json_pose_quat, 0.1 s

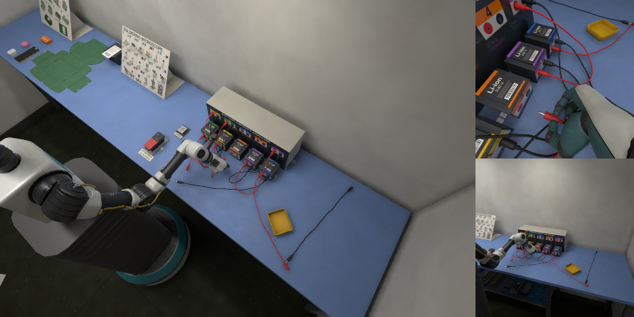R 569 -302 50, 45 28 -85, 0 -95 -31, 1, tips 19 35 106, 19 56 107, 7 45 63, -10 44 55, -22 42 51. Base. Camera 139 -772 1207, 37 31 -87, 61 -79 -3
{"arm": {"position": [0.569, -0.302, 0.050], "rotation": [0.152, -0.961, 0.036, -0.226], "gripper": 0.001, "thumb": [0.019, 0.035, 0.106], "index": [0.019, 0.056, 0.107], "middle": [0.007, 0.045, 0.063], "ring": [-0.010, 0.044, 0.055], "little": [-0.022, 0.042, 0.051]}, "base": [0.000, 0.000, 0.000]}

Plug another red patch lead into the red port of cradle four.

{"arm": {"position": [0.590, -0.302, 0.033], "rotation": [0.134, -0.968, 0.043, -0.210], "gripper": 0.000, "thumb": [0.021, 0.050, 0.098], "index": [0.022, 0.042, 0.098], "ring": [-0.010, 0.043, 0.056], "little": [-0.021, 0.042, 0.051]}}
